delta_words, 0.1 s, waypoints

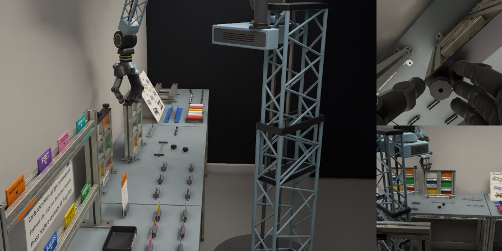R -288 517 2198, 0 100 0, 77 0 63, 38, tips 0 -32 175, 30 29 178, 0 30 178, -30 29 178. Base. Camera 1621, 0 28 96, 100 -1 0

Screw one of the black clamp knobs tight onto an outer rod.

R right 2 ccw 25 open 1t500500500i500500500m500500500r500500500 B501500500
